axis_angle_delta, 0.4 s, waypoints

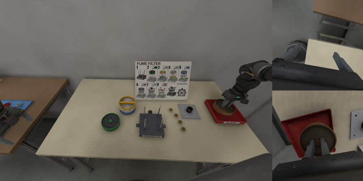R 432 -716 938, 0 0 -100, 27 96 0, 21. L 501 469 1012, 0 0 -100, 96 -28 0, 110. Base. Camera 130 -20 1519, 70 -17 -69, -24 -97 0

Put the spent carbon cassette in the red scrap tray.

right position: 0.1 0.1 -0.2; rotation: -0.96 -0.27 -0.04 0.4; gripper: 1.2
left position: 0.0 0.0 0.0; rotation: -0.03 -0.97 -0.23 0.5
base: 0.0 0.0 0.0
